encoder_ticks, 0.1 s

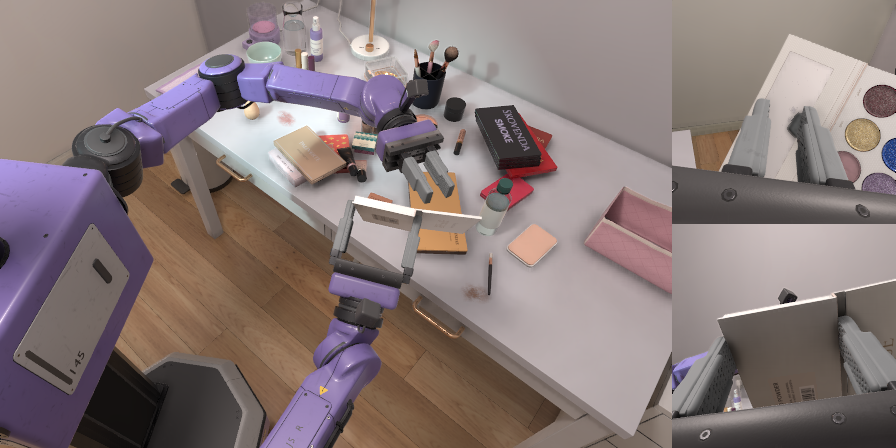R joints 86 17 84 85 79 -45 34, 532 173 368, 12 86 49, 99 -14 -1, 85. L joints 74 71 115 93 147 50 -85, 608 246 357, 48 -87 -5, -87 -48 1, 26. Torso joints 709. Camera 524 -225 882, -9 59 -80, 99 15 0
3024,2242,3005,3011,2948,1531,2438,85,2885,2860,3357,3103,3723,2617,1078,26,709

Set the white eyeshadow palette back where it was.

2987,2217,3049,3016,3013,1595,2281,78,2896,2946,3354,3200,3684,2565,1093,26,709
